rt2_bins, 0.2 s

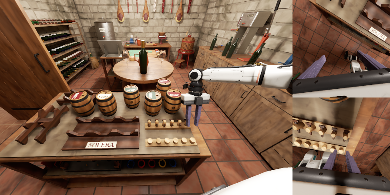R 378 -371 114, -39 11 -91, -26 -97 0, 36. L 320 390 270, 0 0 -100, 34 -94 0, 128. Base. Head -19 39. Camera 151 -28 560, 74 -26 -63, -33 -94 0

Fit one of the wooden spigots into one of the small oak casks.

0 128 128 128 128 128 128 184 129 128 128 128 128 128 0 163 127 122 128 128
